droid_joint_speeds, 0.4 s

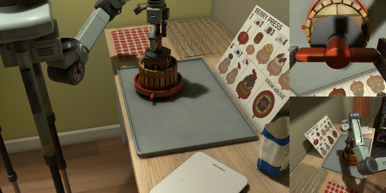R joints -52 111 53 107 -125 -115 -39, 585 -48 219, 0 0 -100, 52 85 0, 116. Torso joints 602. Base. Camera 246 -1202 772, 20 81 -56, 96 -26 -4

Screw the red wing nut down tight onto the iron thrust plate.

[0.03, -0.07, -0.01, 0.03, 0.04, -0.03, 0.17, 0.15, 0.000, 0.000, 0.000, 0.000]
